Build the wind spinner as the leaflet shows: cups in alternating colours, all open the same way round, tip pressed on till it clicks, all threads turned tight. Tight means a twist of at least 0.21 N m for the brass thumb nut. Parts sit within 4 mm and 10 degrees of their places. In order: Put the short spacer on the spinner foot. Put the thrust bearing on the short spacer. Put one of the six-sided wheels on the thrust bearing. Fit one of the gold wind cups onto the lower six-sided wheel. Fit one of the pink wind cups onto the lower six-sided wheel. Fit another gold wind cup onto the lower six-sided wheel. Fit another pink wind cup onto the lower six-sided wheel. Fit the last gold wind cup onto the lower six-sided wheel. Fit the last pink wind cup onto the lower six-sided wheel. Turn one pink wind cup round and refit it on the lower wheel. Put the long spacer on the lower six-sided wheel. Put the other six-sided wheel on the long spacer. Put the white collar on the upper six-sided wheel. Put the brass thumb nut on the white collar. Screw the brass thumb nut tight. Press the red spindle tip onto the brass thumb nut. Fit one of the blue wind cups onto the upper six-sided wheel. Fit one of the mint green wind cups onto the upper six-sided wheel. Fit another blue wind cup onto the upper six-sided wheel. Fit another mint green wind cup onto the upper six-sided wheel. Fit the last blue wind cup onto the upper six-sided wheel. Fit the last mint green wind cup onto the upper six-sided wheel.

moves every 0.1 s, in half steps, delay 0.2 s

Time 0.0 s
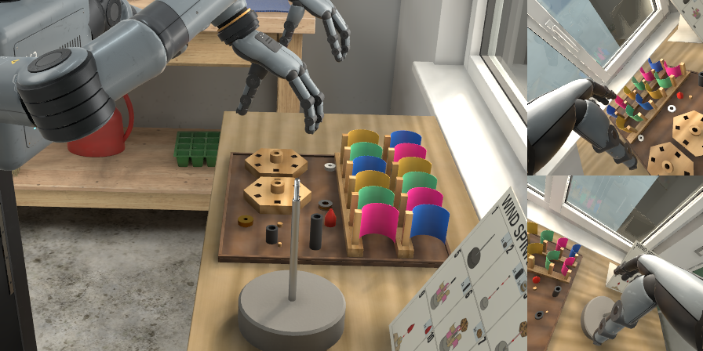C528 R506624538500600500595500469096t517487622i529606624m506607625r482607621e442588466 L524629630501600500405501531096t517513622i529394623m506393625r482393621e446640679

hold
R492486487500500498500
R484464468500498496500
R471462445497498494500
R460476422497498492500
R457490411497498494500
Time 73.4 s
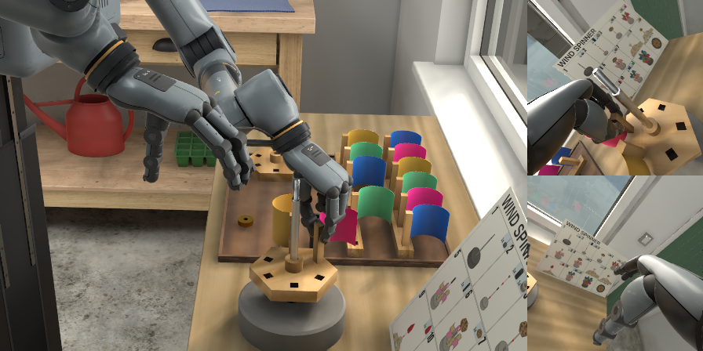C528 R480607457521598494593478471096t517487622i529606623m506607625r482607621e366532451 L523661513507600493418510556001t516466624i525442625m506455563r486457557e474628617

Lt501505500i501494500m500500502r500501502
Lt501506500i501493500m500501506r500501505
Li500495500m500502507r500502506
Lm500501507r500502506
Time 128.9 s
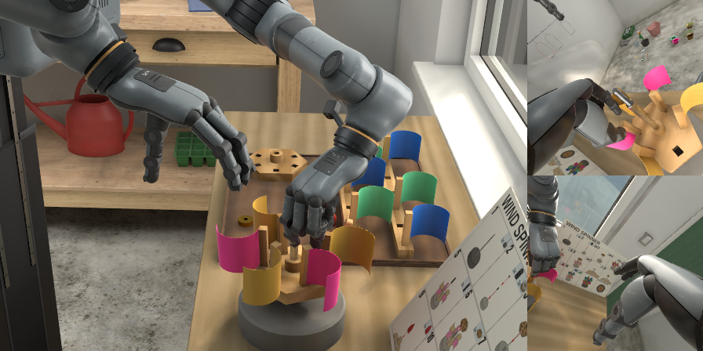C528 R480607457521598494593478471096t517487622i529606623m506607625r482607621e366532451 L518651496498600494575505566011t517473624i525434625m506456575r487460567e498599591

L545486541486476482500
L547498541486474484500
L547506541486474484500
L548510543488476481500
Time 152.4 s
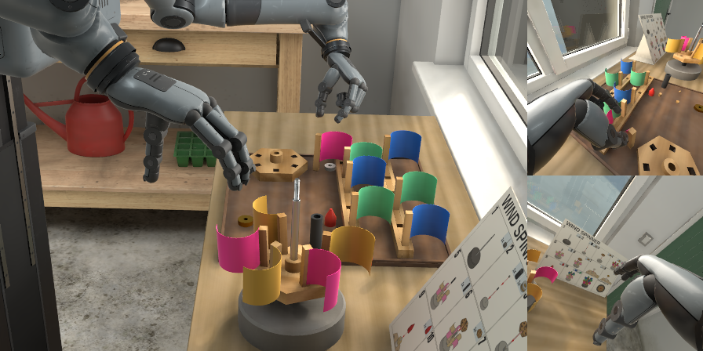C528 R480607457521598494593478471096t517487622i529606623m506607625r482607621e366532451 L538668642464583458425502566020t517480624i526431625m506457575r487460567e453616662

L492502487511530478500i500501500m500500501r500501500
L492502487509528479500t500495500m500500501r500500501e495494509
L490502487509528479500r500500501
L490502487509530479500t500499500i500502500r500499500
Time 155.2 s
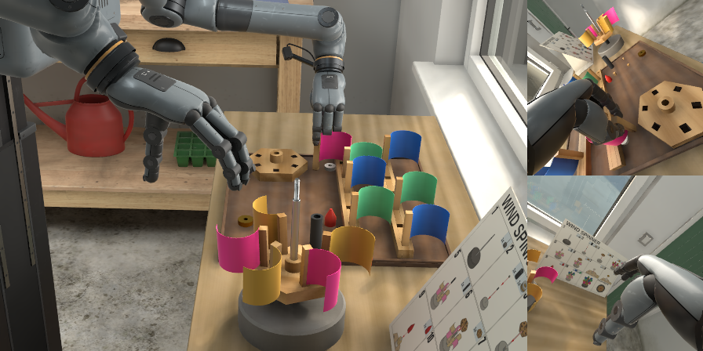C528 R480607457521598494593478471096t517487622i529606623m506607625r482607621e366532451 L532679638498600494497505600000t516467623i524444625m506456575r487460566e449616663

L498494500t504483494i499517492m500500497r500500497
L498490500m500500497r500500497
L498488500m500500497r500500497
L500484500
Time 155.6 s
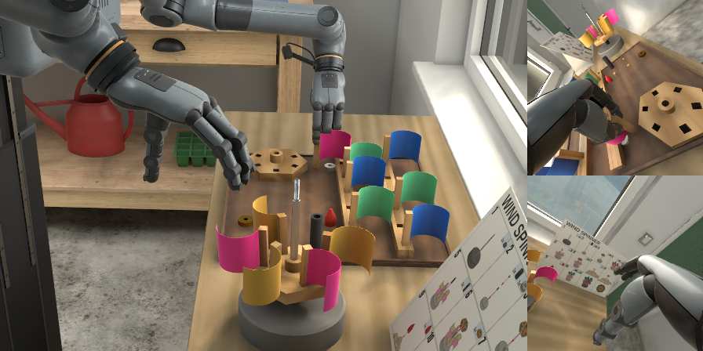C528 R480607457521598494593478471096t517487622i529606623m506607625r482607621e366532451 L532679638498600494497506600000t515465623i524444625m506456570r487460562e449616664

L500478500t505483494m500500497r500499497
L500466500
L500454498m500500497
L499434490500494500500r500499499
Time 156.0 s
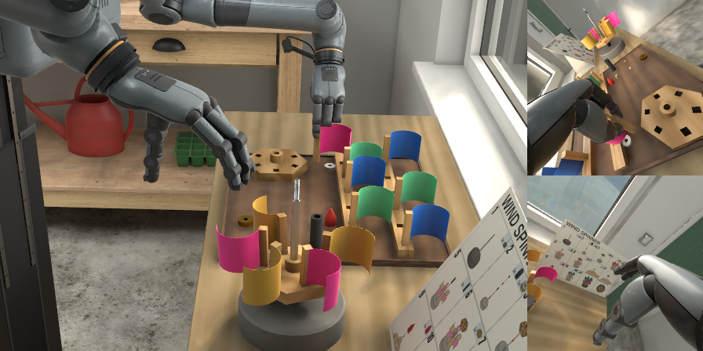C528 R480607457521598494593478471096t517487622i529606623m506607625r482607621e366532451 L532675638498600494497505600000t515465623i524444624m506456567r487459559e448615665

L497418478500488500500
L497418456500482500500t506483494m500499499r500499499
L494428432500478502500
L491446412500476502500
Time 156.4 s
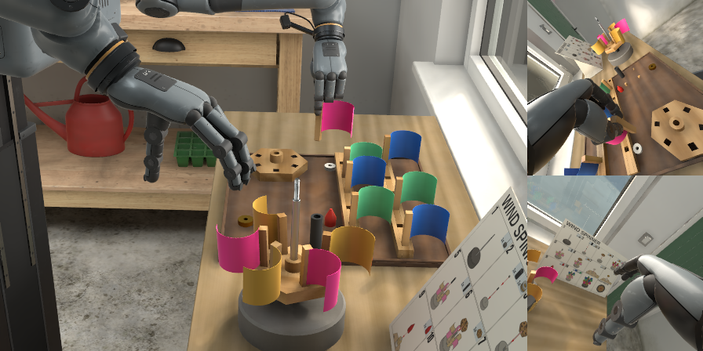C528 R480607457521598494593478471096t517487622i529606623m506607625r482607621e366532451 L531661635499600495492505600000t515465623i524444624m506456564r487458557e446612668

L492466402500474500500
L491482396500472500500
L491490392500472500500
L491494392500472500500
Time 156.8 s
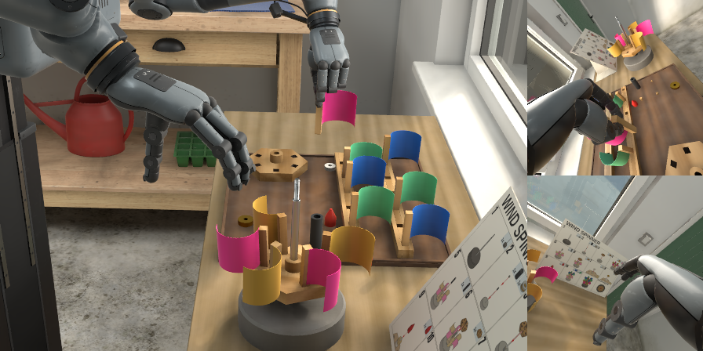C528 R480607457521598494593478471096t517487622i529606623m506607625r482607621e366532451 L530648614499600496471504596000t516465623i524444625m506455564r486457556e442613667

L489498395500474500500e510530467
L489500395502474500500e515536458
L491500394502472500500
L491498392500472500500
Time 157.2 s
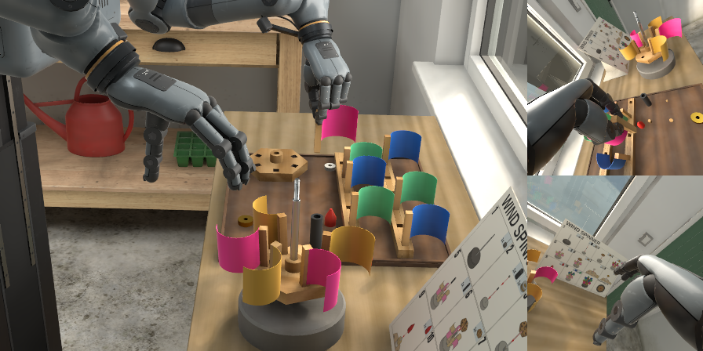C528 R480607457521598494593478471096t517487622i529606623m506607625r482607621e366532451 L527648591499600496452503588000t516465623i524444625m506455564r486457556e444618662

L491498392500474500500
L491498394500474498500
L491500396502474498500
L489500395502474500500
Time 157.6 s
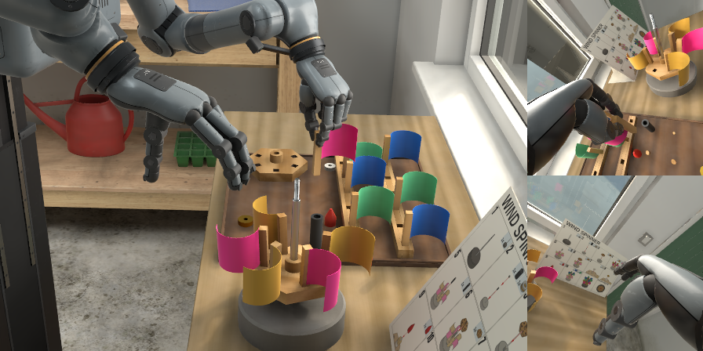C528 R480607457521598494593478471096t517487622i529606623m506607625r482607621e366532451 L526647567500600497435502576000t516465623i524444625m506455564r486457556e450626650

L491498392500472500500
L491500394500472500500
L491504396502472500500
L491510396502472500500
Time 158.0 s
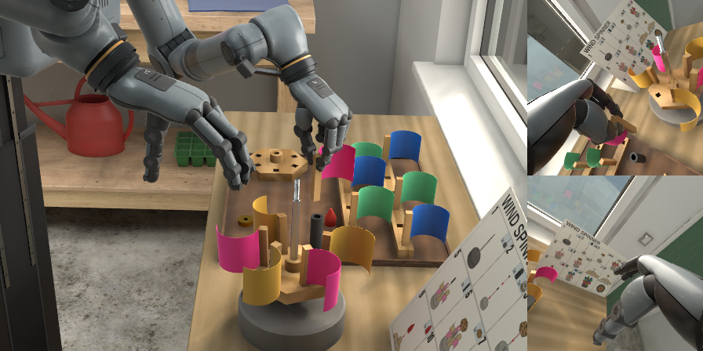C528 R480607457521598494593478471096t517487622i529606623m506607625r482607621e366532451 L524647546500600498422502562000t516465623i524444625m506455564r486457556e457633631

L490518399500472500500e535492421
L491528423500474500500e545482456
L496534452500480500500e540480479
L500524480500488500500e523488493
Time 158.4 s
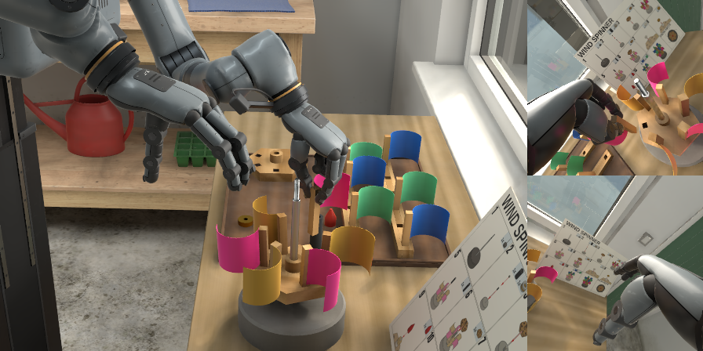C528 R480607457521598494593478471096t517487622i529606623m506607625r482607621e366532451 L521650520500600499409501542000t516465623i524444625m506455564r486457556e463633611

hold
hold
hold
L500498500498492502500e504498498
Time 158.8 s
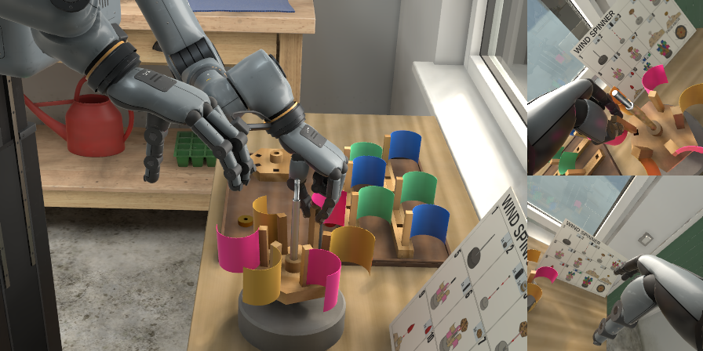C528 R480607457521598494593478471096t517487622i529606623m506607625r482607621e366532451 L521654516500600499406500534000t516465623i524444625m506455564r486457556e469630608

L502498502498486502500t506483494
L502496502500486502500e509494495
L500496504500486502500e516492496
hold
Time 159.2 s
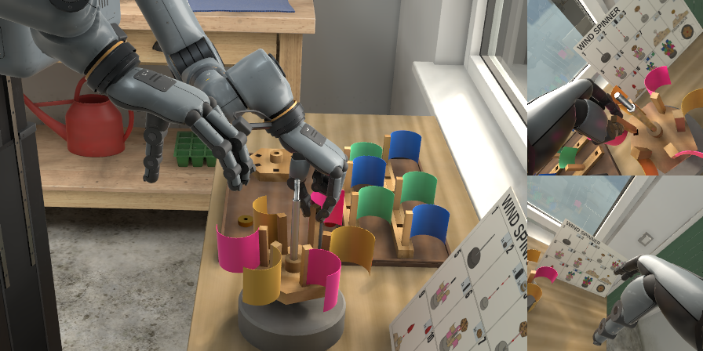C528 R480607457521598494593478471096t517487622i529606623m506607625r482607621e366532451 L521654516499600498404500528000t516465623i524444625m506455564r486457556e469630607

hold
hold
L500510500502510500500
L500518500502518498500
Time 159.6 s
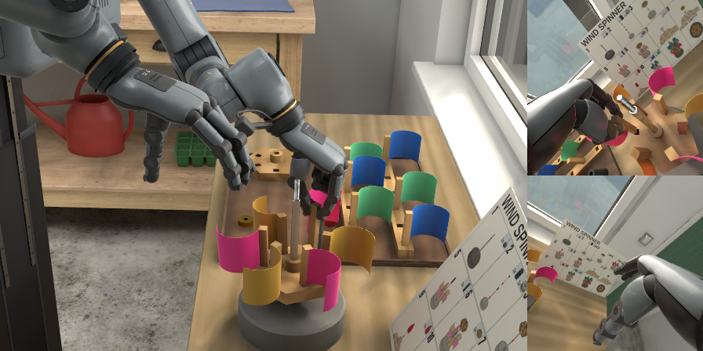C528 R480607457521598494593478471096t517487622i529606623m506607625r482607621e366532451 L521653517499600498403499523000t516465623i524444625m506455564r486457556e471629607

L500518500500512498500
L500512500
L500506500500494500500
L500504500500488500500
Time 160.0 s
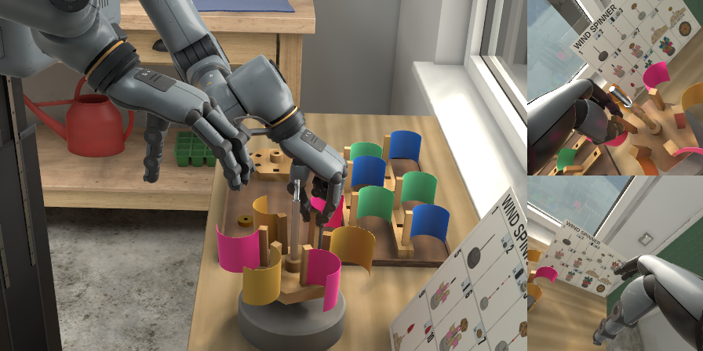C528 R480607457521598494593478471096t517487622i529606623m506607625r482607621e366532451 L521657517499600499405500531000t517465623i524444625m506455564r486457556e471629609

L500504500500486500500
L500504502500488500500
L500508502500498500500
L500512500500506500500
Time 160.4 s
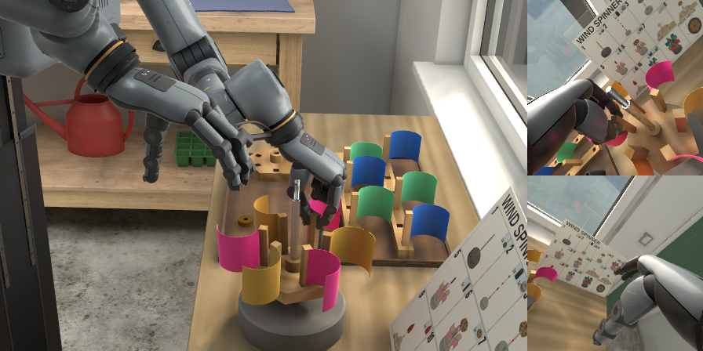C528 R480607457521598494593478471096t517487622i529606623m506607625r482607621e366532451 L521658517500600499403500523000t517465623i524444625m506455564r486457556e470630608

L500516500500506500500
L500514500500506500500
L500508500
hold
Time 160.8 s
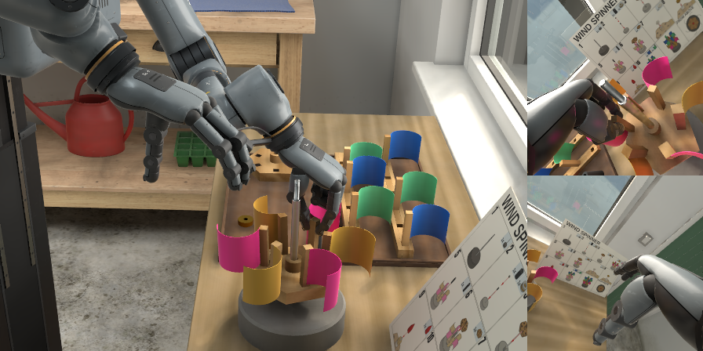C528 R480607457521598494593478471096t517487622i529606623m506607625r482607621e366532451 L521660517499600499403500526000t517465623i524444625m506455564r486457556e470630608

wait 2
L500504502t503491498i499509497
L500500502t500501500i500501500
Li500499500
Lt500501500i500499500
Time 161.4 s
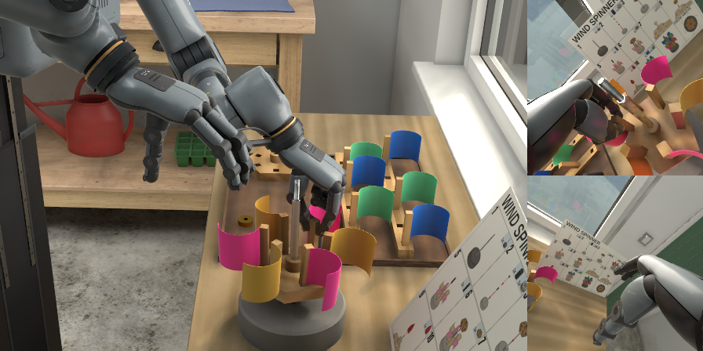C528 R480607457521598494593478471096t517487622i529606623m506607625r482607621e366532451 L521660517499600499404500527000t517465623i524444625m506455564r486457556e470630609

L500494500t500501500i500498500
L500482500t500502500i500498500
L500470500t501507500i501493500m500501504r500501504
L500464500t501505500m500500506r500502506
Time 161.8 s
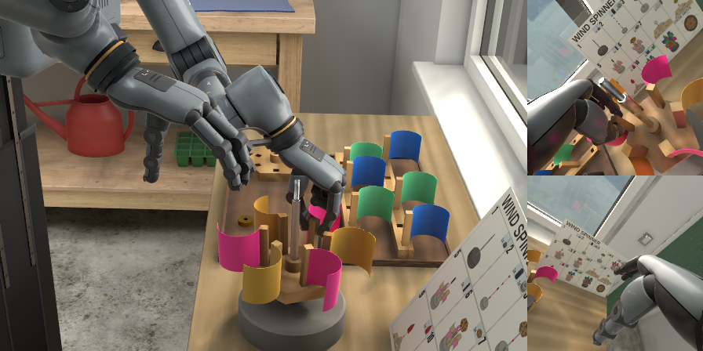C528 R480607457521598494593478471096t517487622i529606623m506607625r482607621e366532451 L521660517499600499404499527003t516468623i525441625m506455564r486457556e470630609

L500460500m500500506r500502507
L500464500m500500506r500501505e513492494
L500478500m500501505r500500504
hold
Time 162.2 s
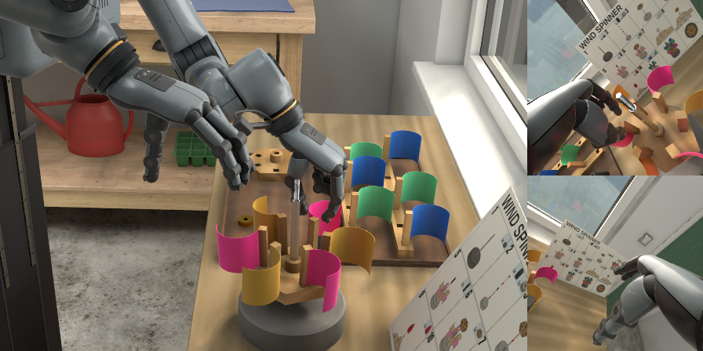C528 R480607457521598494593478471096t517487622i529606623m506607625r482607621e366532451 L521652517500600499404500527011t517473623i525435625m506456569r487460562e471629607

Lm500500502
L500500500r500500501
hold
Lt500504501i501494501
Lt500516502i502481502
Lt500529501i503471501
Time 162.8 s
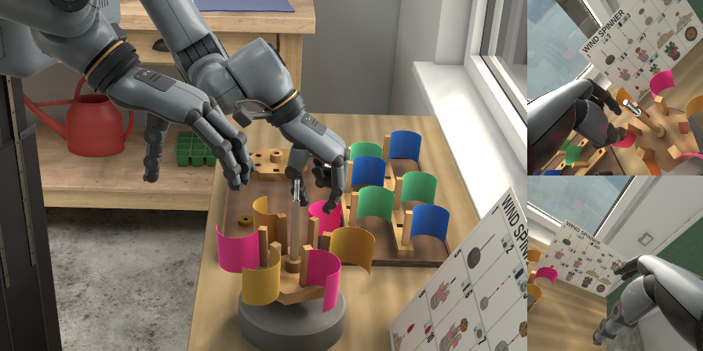C528 R480607457521598494593478471096t517487622i529606623m506607625r482607621e366532451 L521650517499600499404500527012t517473623i525434625m506456575r487460567e472629607

Lt500532498i503469498
Lt500524496i502480496
hold
hold
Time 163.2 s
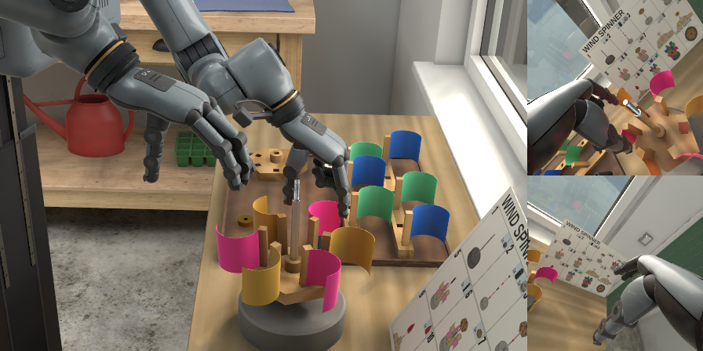C528 R480607457521598494593478471096t517487622i529606623m506607625r482607621e366532451 L521650517499600499404500527053t517500625i528405626m506456575r487460567e472629607

hold
Li500499500
hold
hold
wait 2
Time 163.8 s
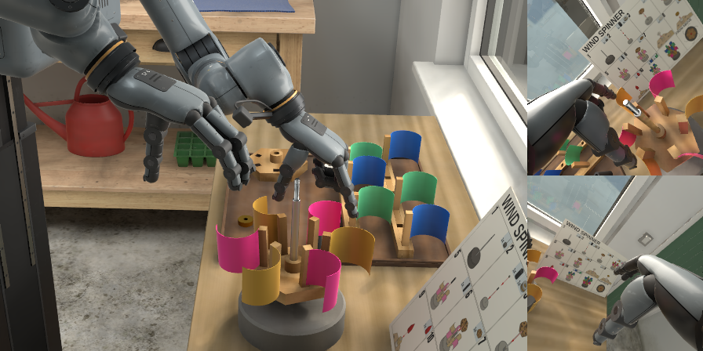C528 R480607457521598494593478471096t517487622i529606623m506607625r482607621e366532451 L521650517499600499404500527071t517513622i529394623m506456575r487460567e472629607

hold
L514484516494506503500t500495501i499504501
L528474535489514505500t500486502i499511501
L543494553485520508500t500484499i498516500
L552522566485520510500t500485493i499513496
L549536573485520510500t500486486i499512489
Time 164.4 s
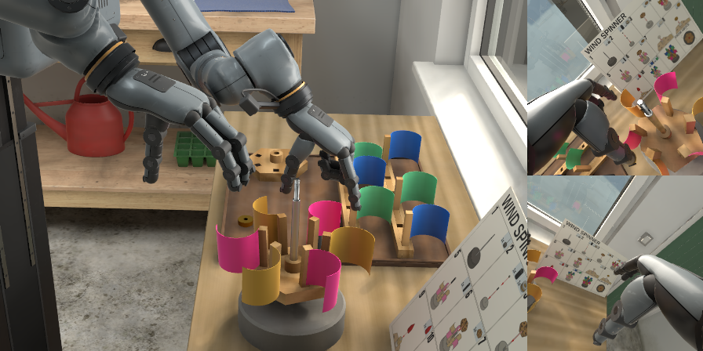C528 R480607456521598494593478471096t517487622i529606623m506607625r482607621e366532451 L524647520497600495405499532062t517507623i528400625m506456575r487460567e473628611

L539542574483520510500t500488487i499512486
L525544575483520512500t500489492i499510489
L514546581485520512500t500495498i500503498
L500544585485520512500t501497499i500502498m500500499r500500499
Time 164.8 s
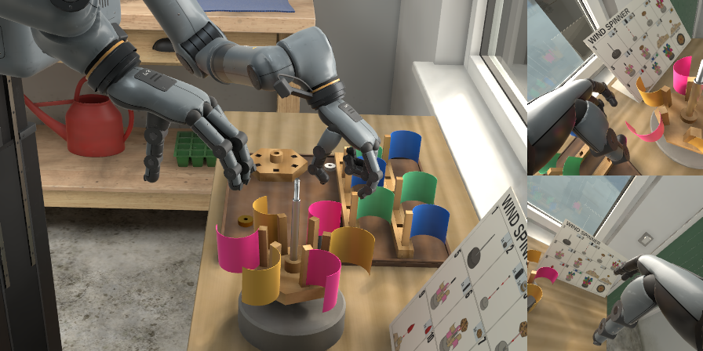C528 R480607457521598494593478471096t517487622i529606623m506607625r482607621e366532451 L534654535488598485412496547032t517486611i527420614m506456575r487460567e470628628

L488544582487518512500t500499499i500503499m500500501r500501500
L483550575487518512500t500497499i500502498m500500501r500500501
L484556564489518511500t500500499r500500501
L489556546491512509500t500497499i499505499m500500498r500499499
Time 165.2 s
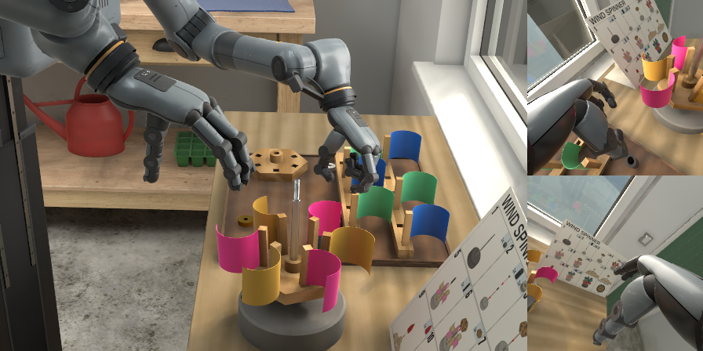C528 R480607457521598494593478471096t517487622i529606623m506607625r482607621e366532451 L534664553476595477421495561023t517481608i526426609m506456574r487460566e464625643

L497548525495508507500t500500501i500502500m500500499r500500499
L499528508t500499500i500502500
Lt501494499i500505499m500500498r500500498
Lt500499500i500500501m500500501r500500501
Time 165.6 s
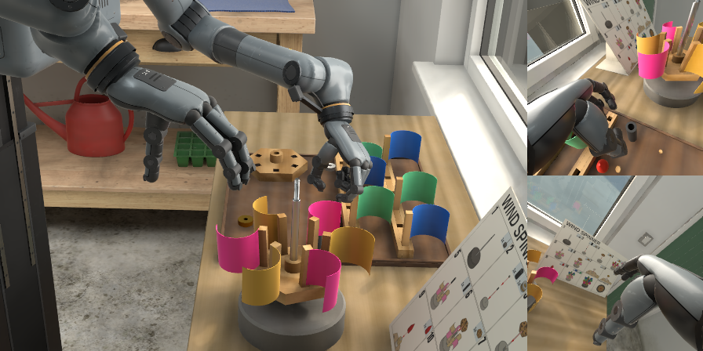C528 R480607457521598494593478471096t517487622i529606623m506607625r482607621e366532451 L532675563467591474428494569019t517478607i526429608m506456574r487459566e461623649

L498498500t500501501r500500501
Li500497501
Lt500502500
L491510495
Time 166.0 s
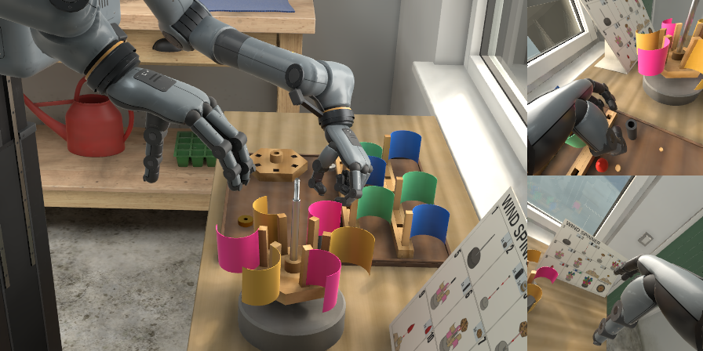C528 R480607457521598494593478471096t517487622i529606623m506607625r482607621e366532451 L532676563467591474428494569016t518476607i526431609m506456574r487460566e461623649

L474528483498500502500
L469538480
L480534488
L492530497t500495500i500506500
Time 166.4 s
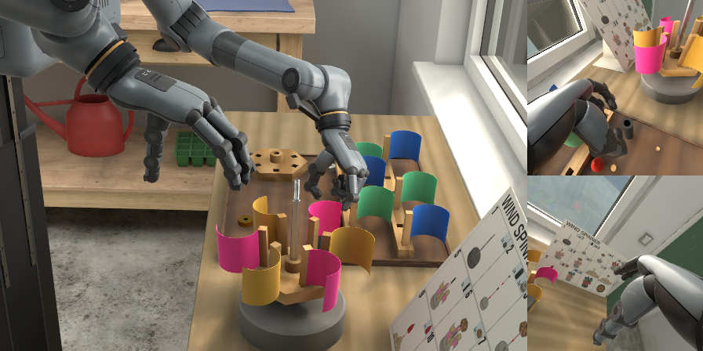C528 R480607457521598494593478471096t517487622i529606623m506607625r482607621e366532451 L529679562466590474428493569019t518478607i526429609m506456575r487460567e460624649

L498528500t500489500i499511500
L500522500t500498500i500502499m500500499
Lt500497499i500502498m500500498r500500498
Lt500505500i500502500m500500499r500500501
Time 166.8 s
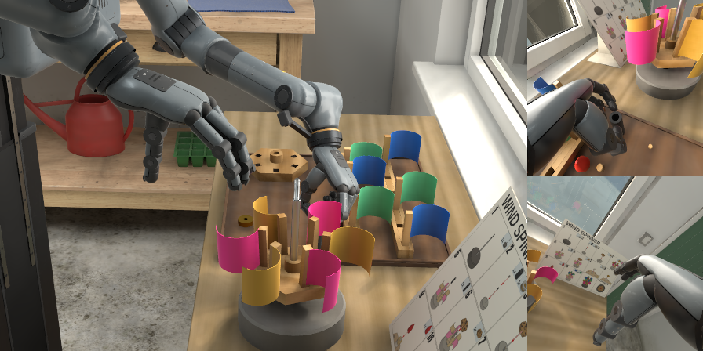C528 R480607457521598494593478471096t517487622i529606623m506607625r482607621e366532451 L526686560466590474428493569012t517474608i526434609m506456575r487460567e458626647

Lt500501499i499506499m500500499r500500499
L500500500t500500501i500501501m500500501r500500501
Lt500496500i500504500
Lt500499500i500501500
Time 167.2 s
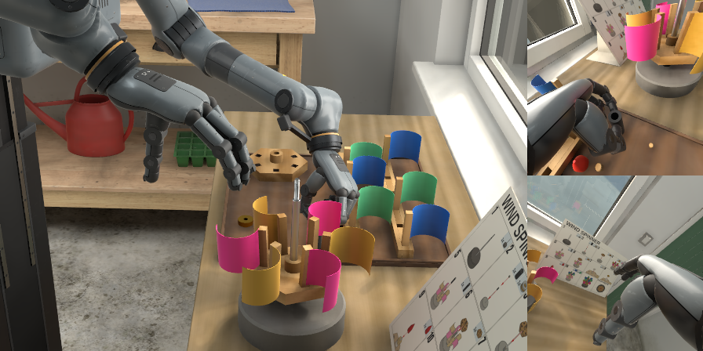C528 R480607457521598494593478471096t517487622i529606623m506607625r482607621e366532451 L526687560466590474428493569011t517474607i525438608m506456574r487460566e458626646

Lt500498498i500504498m500500499r500500499
Lt501495498i500505497m500500497r500500497
Lt501494498i500506497
Lt501493498i500507497m500500497r500500497
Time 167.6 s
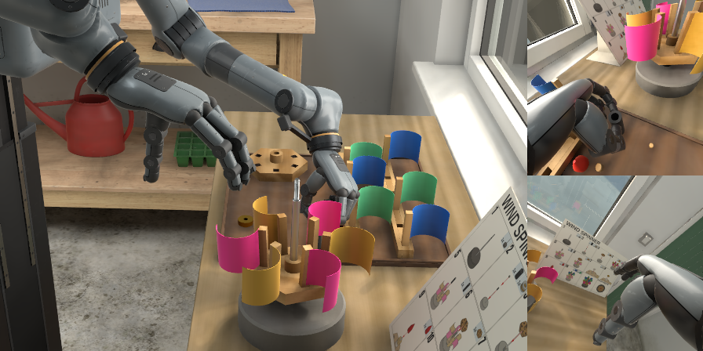C528 R480607457521598494593478471096t517487622i529606623m506607625r482607621e366532451 L526687560466590474428493569009t517473607i525440608m506456574r487460566e458626646

Li499508497m500500497r500500497
Lm500500497r500500497
Lm500500497r500500497
hold
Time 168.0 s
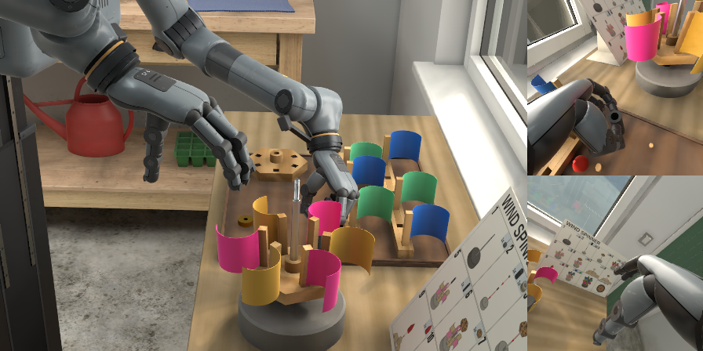C528 R480607457521598494593478471096t517487622i529606623m506607625r482607621e366532451 L526687560466590474428493569007t517471607i525439609m506456571r487460563e458626646

L500492500m500500497r500499497
L500482500
L500468500m500500497r500499498
L496454497
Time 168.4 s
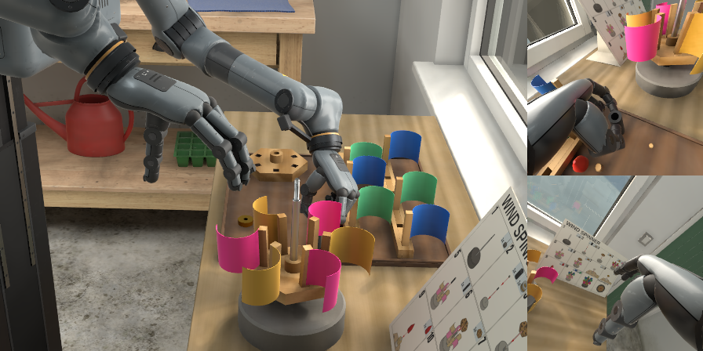C528 R480607457521598494593478471096t517487622i529606623m506607625r482607621e366532451 L526687560466590474428493569007t517471607i525440609m506456567r487460560e458626646

L483438480500498500500
L471428461500496500500m500499499r500499499
L463422448500494500500
L459420443500494500500
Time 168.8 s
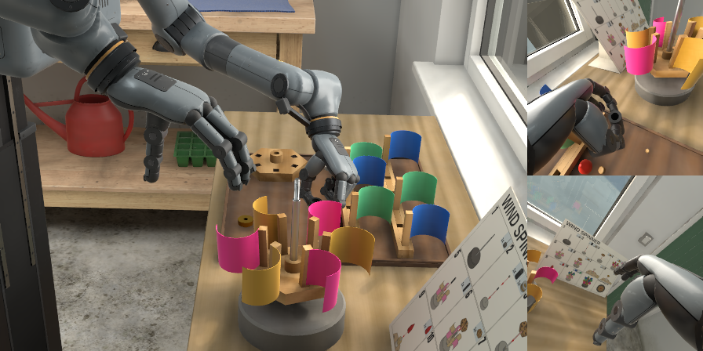C528 R480607457521598494593478471096t517487622i529606623m506607625r482607621e366532451 L525677558467590473428494569007t517471607i525440609m506456564r487458557e457625648

L464420440500494500500
L472420437500494502500
L484420433500494502500
L492420431500494500500
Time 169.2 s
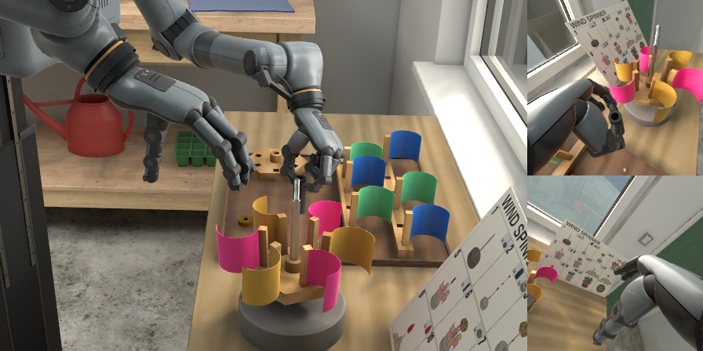C528 R480607457521598494593478471096t517487622i529606623m506607625r482607621e366532451 L517662548468591472425494565008t517471607i525440609m506455563r486457556e457627645

L501418429500494500500
L508418431500494500500
L514420432500494500500
L516426434500494500500
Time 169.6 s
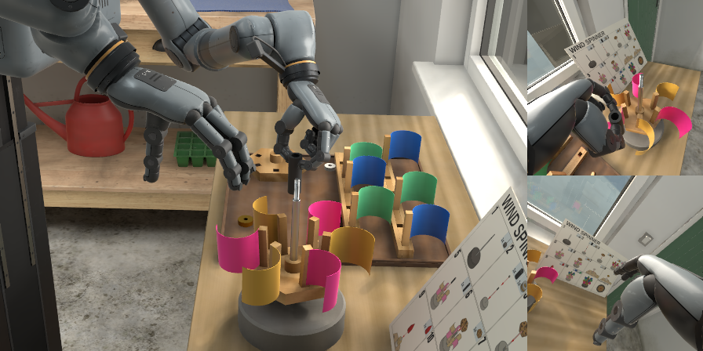C528 R480607457521598494593478471096t517487622i529606623m506607625r482607621e366532451 L514644533469590470421493561008t517471607i525440609m506455563r486457556e466628633

L517436443498494500500
L515450456
L507472477500498498500
L501492494
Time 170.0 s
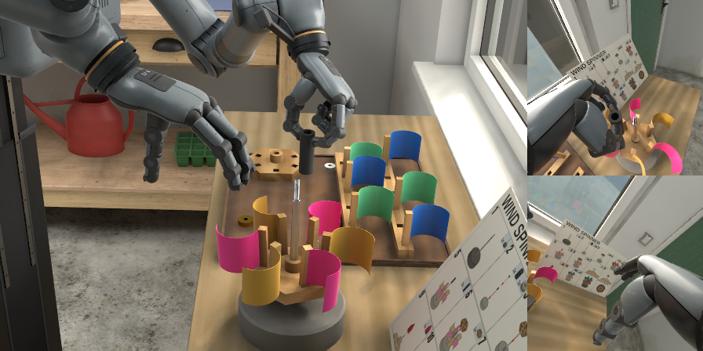C528 R480607457521598494593478471096t517487622i529606623m506607625r482607621e366532451 L518625516470590469418493557008t517471607i525440609m506455563r486457556e478625618

hold
hold
L486502486498500502500
L472504471496500502500
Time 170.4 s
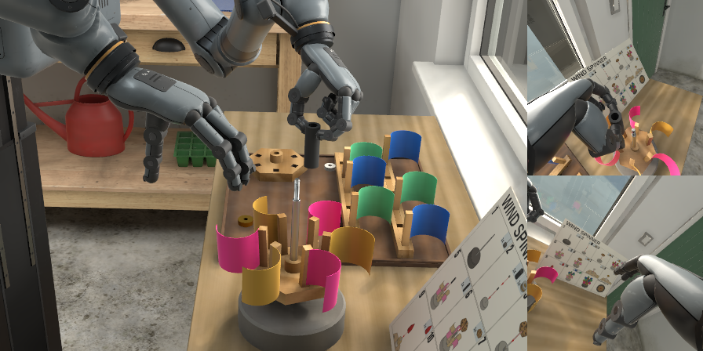C528 R480607457521598494593478471096t517487622i529606623m506607625r482607621e366532451 L519622513471590468418494556008t517471607i525440609m506455563r486457556e480623614

L475506473
L484508484498500500500
L493510495
L498512500
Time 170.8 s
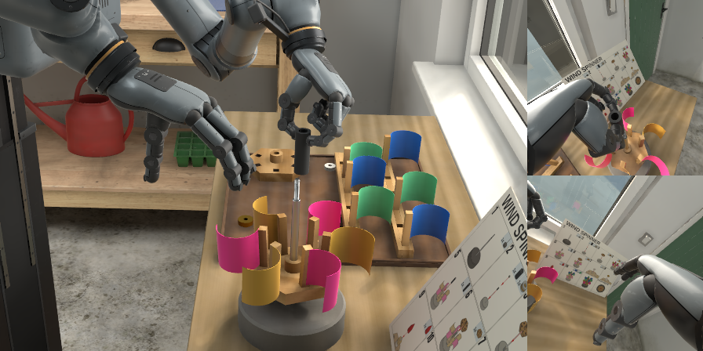C528 R480607457521598494593478471096t517487622i529606623m506607625r482607621e366532451 L515622509471590467418494556008t517471607i525440609m506455563r486457556e479624612

L500512502
L500512500
hold
hold
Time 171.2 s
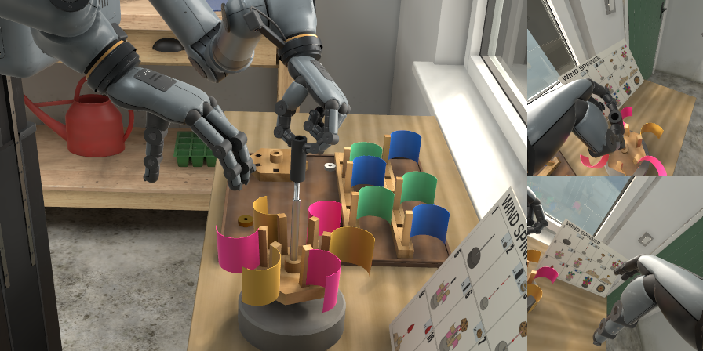C528 R480607457521598494593478471096t517487622i529606623m506607625r482607621e366532451 L514625508470589466418494557008t517471607i525440609m506455563r486457556e478625612

hold
Lt501494498i499509495
L500502502
L500512500
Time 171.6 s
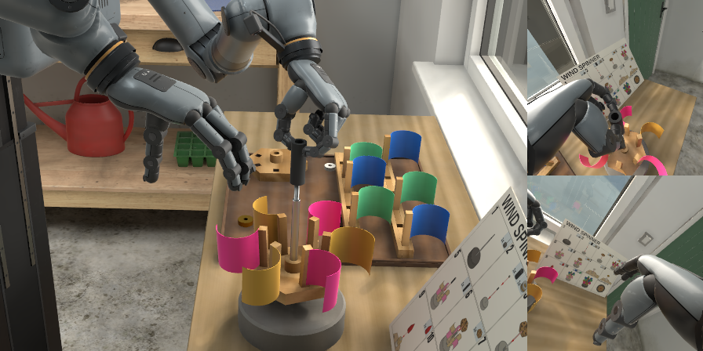C528 R480607457521598494593478471096t517487622i529606623m506607625r482607621e366532451 L514626508470589466418494557008t517471607i525440609m506455563r486457556e478625612

L500524500
L500528500
L500526500
L500518500
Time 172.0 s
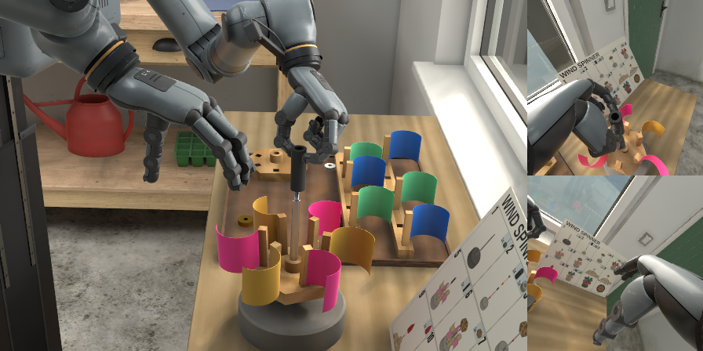C528 R480607457521598494593478471096t517487622i529606623m506607625r482607621e366532451 L514629508470589466418494557008t517471608i525440609m506455563r486457556e477626613

L500512500
L500510500
L500510500
L500506502
